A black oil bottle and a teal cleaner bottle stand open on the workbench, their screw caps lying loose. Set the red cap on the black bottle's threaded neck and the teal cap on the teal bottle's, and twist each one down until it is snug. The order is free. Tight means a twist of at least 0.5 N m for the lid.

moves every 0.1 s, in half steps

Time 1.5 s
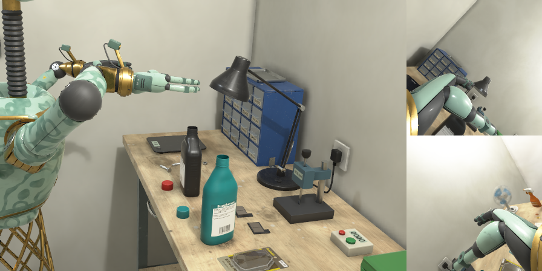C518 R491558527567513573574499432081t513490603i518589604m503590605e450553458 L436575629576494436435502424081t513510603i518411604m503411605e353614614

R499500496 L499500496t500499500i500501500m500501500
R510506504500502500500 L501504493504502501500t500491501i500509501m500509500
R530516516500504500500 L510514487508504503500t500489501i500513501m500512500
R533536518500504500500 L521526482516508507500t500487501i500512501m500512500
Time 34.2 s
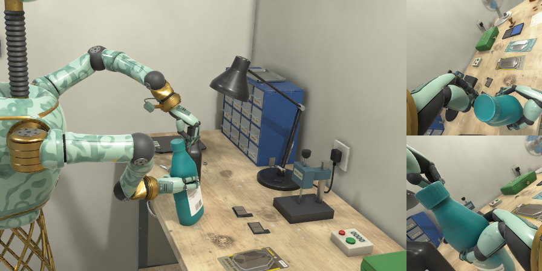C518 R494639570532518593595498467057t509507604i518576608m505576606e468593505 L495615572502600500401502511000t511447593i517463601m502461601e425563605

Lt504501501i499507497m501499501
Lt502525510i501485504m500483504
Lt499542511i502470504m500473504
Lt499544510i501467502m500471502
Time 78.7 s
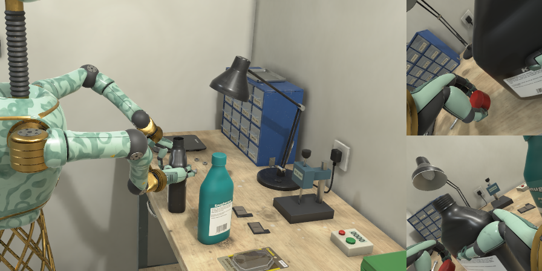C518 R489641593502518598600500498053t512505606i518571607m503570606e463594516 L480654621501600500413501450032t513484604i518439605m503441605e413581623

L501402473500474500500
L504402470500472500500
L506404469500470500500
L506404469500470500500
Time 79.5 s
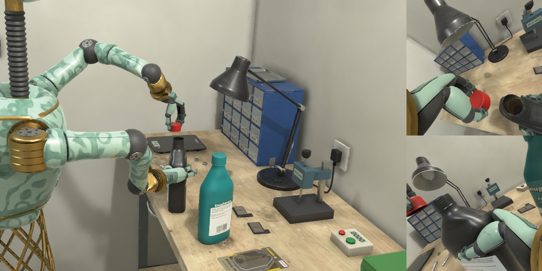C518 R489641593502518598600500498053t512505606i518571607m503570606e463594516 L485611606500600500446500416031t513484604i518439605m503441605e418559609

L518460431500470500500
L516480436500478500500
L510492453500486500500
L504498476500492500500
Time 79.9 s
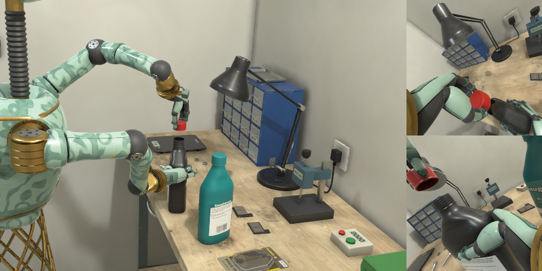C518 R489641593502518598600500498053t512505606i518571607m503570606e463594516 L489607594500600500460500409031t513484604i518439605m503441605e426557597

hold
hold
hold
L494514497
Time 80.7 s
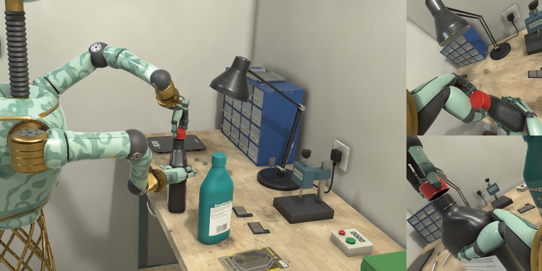C518 R489641593502518598600500498053t512505606i518571607m503570606e463594516 L488613593500600500460500408031t513484604i518439605m503441605e428559596

L496504499
hold
hold
hold
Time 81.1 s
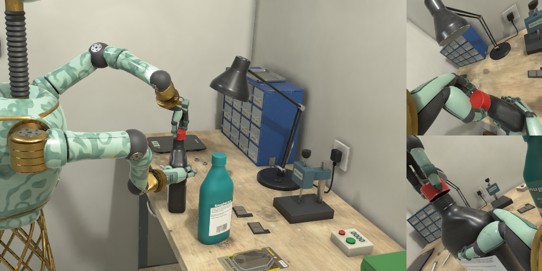C518 R489641593502518598600500498053t512505606i518571607m503570606e463594516 L488613593500600500460500408031t513484604i518439605m503441605e428559596

Lt501479495m501507498
hold
L496502501
hold
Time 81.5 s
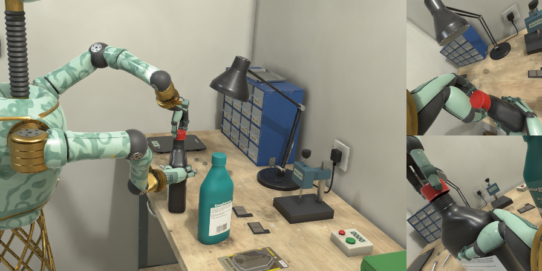C518 R489641593502518598600500498053t512505606i518571607m503570606e463594516 L488613593500600500460500408032t513484604i518439605m503441605e428559596

hold
hold
L496500499500496500500
L496504499500488500500
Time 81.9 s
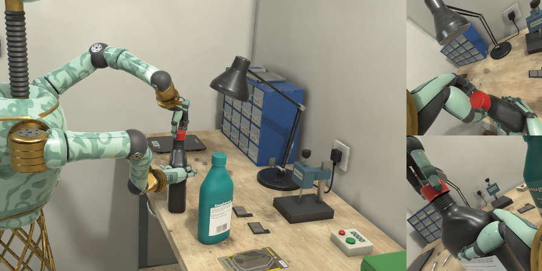C518 R489641593502518598600500498053t512505606i518571607m503570606e463594516 L488613593500600500461500408032t512484604i518439605m503441605e428559596

L494508497500480500500
L496508496500472500500
L496508499500466500500
L496510499500464500500
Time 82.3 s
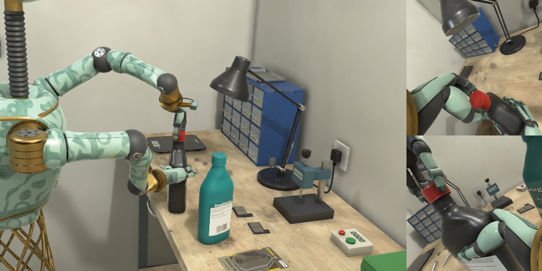C518 R489641592502518598600500498053t512505606i518571607m503570606e463594516 L488614593500600500484500401032t511484604i518439605m503441605e431561592

L496512499500462500500
L496514501500462500500t504478495
Ri499494500m501490499 L497518503500464500500
R499500504 L496502504500506500500
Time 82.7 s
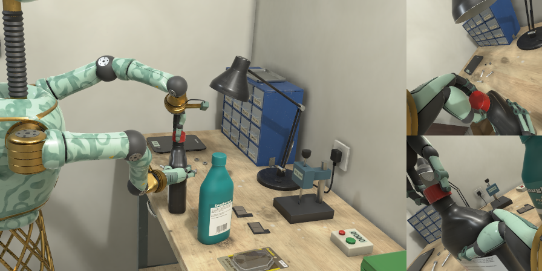C518 R489641592502517598600500498053t512505606i518571607m503570606e463595516 L488615592500600502507502400031t510485604i518440604m503441604e436566585

Lt507477494
hold
hold
R494498497
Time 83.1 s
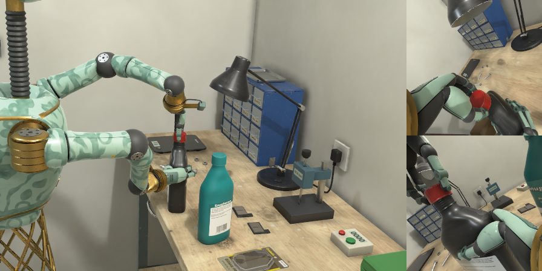C518 R489641593502518598600500498053t513505606i517571607m504570606e463594516 L488615593500600501499501400031t515484604i518439605m503441605e434564588

Lt501478494
L494496497
L496486499500504500500
L496478499500510500500
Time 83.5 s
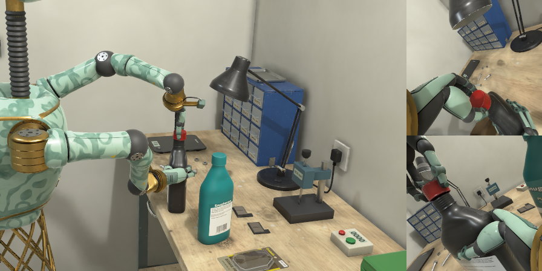C518 R489641593502518598600500498053t513505606i517571607m504570606e463594516 L488613593500600501497501400031t514484604i518439605m503441605e434563588

L494478500500518500500
L494482500500526500500
L496482501500530500500
L496482501499530499500
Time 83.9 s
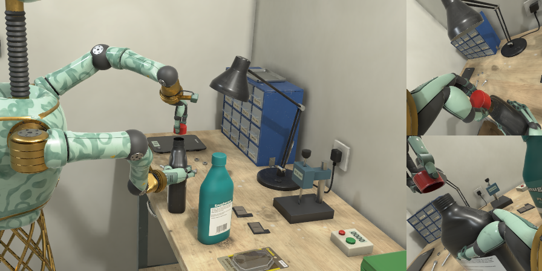C518 R489641592502518598600500498053t513505606i517571607m504570606e463594516 L488609593500600501477501403031t514484604i518439605m503441605e430559591

L496486501499528499500t500478495
L497488503500524500500
L496490501500518500500
L497492500500512500500
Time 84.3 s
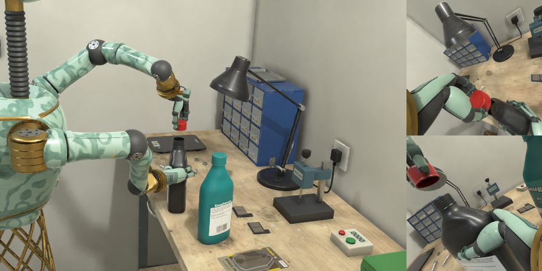C518 R489641593502518598600500498053t513505606i517571607m504570606e463594516 L488606594501600500461501408032t513484605i518439605m503441605e427557595

R497498497 L497496500500506500500
hold
hold
L494516497
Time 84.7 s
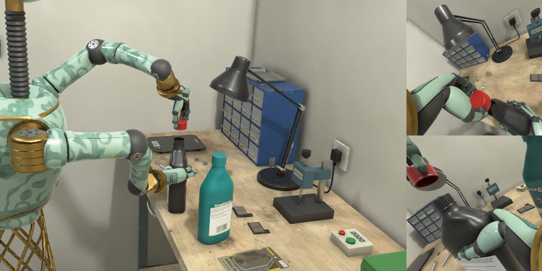C518 R489641592502518598600500498053t513505606i517571607m504570606e463594516 L489606594501600500460501409032t513484605i518439605m503441605e426557596

L492530497
L493532499
L494526500
hold
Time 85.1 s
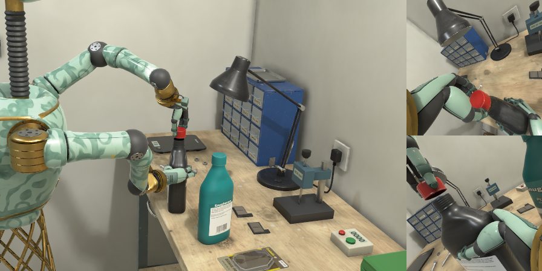C518 R489641592502518598600500498053t513505606i517571607m504570606e463594516 L488612594501600500460501408032t513484605i518439605m503441605e427558597

L496504499
hold
hold
hold
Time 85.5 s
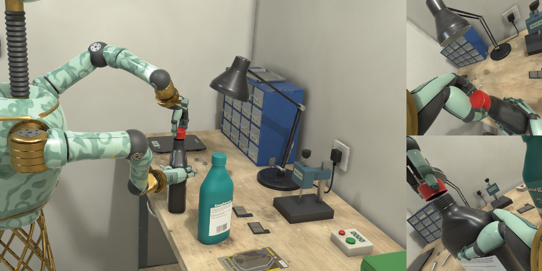C518 R489641592502518598600500498053t513505606i517571607m504570606e463594516 L488613594501600500460501408032t513484605i518439605m503441605e427559597

L496504499500494500500
L496506499500484500500
L496508499500474500500
L497506497501468499500
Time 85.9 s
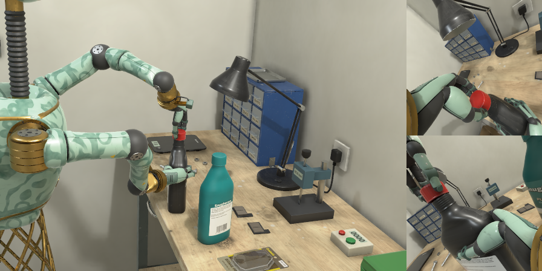C518 R489641592502518598600500498053t513505606i517571607m504570606e463594516 L488614594501600500473501404032t513484605i518439605m503441605e429560595

L496506496500464500500
L494506497500464500500
Rt500517500i501494501m500490498 L496508499500464500500
R496498501 L494510500500464500500
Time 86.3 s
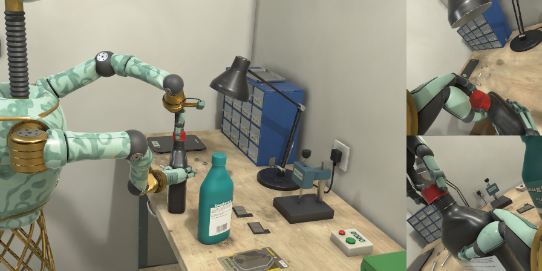C518 R489641592502518598600500498053t513505606i517571607m503570606e463594516 L488615593500600501498501400032t512484604i518439605m503441605e434563589

L496512501500464500500
L496516501500464500500
R499500501 L494500503500508500500t507479494m501508497
hold
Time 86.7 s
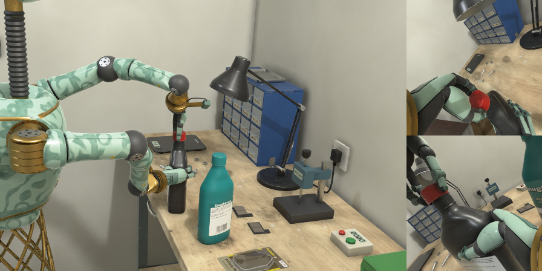C518 R489642592502517598600501498053t513505606i518572607m503570606e463595516 L488614593500600500509500400032t512484604i518439605m503441605e436566585

hold
hold
hold
hold
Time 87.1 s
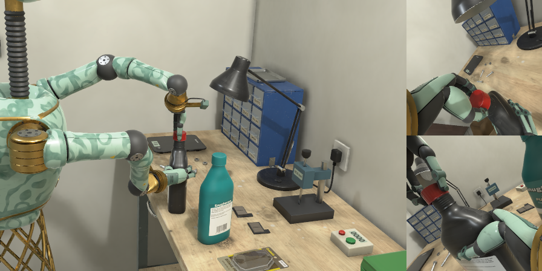C518 R489641592502517598600501498053t513505606i518572607m503570606e463595516 L488615593500600501508501400031t514484604i518439605m504441605e435565586

L493488501500506500500
L493478501500512500500t501478495i499515496m500507498
L496476501500522500500
L496480501500532500500
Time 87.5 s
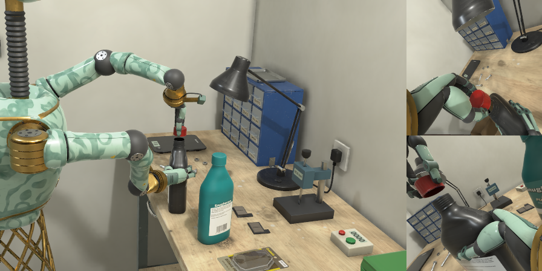C518 R489641592502518598600500498053t513505606i518572607m503570606e463594516 L488611593500600501498501400032t514484604i518439605m503441605e433562588

L494482503500536500500
L496484501500536500500
L496484501500532500500
R496500501 L496484501499530499500
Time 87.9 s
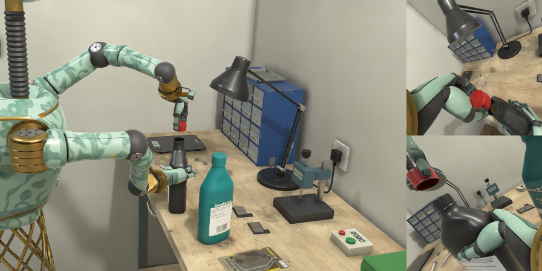C518 R489641592502518598600500498053t513505606i518572607m503570606e463594516 L488607594500600501472501404032t514484604i518439605m503441605e429558593

L499488501499524499500
L497494500500516500500
L496498501
hold
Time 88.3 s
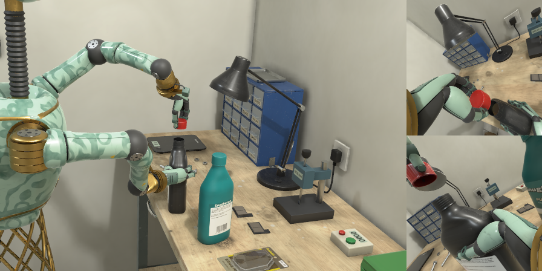C518 R489641592502518598600500498053t513505606i518572607m503570606e463595516 L488605594500600500460501408032t514484604i518439605m503441605e426557596

hold
L496500499
L496502499
L493518496
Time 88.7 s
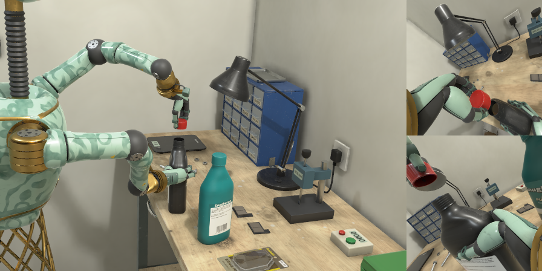C518 R489641592502518598600500498053t513505606i518572607m503570606e463595516 L488606594500600500460501408032t514484604i518439605m503441605e426557596

L490534493
L490534496
L493526499
L494516500
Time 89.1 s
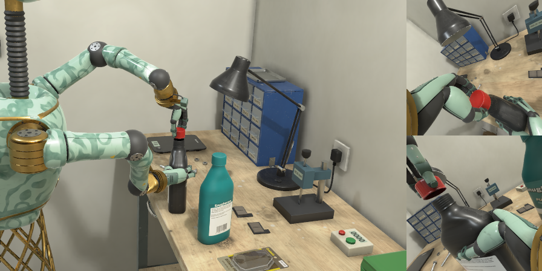C518 R489641592502518598600500498053t513505606i518572607m503570606e463595516 L488613593500600500460501408032t514484604i518439605m503441605e427558597

Lt500478494
hold
hold
L497500500499496501500
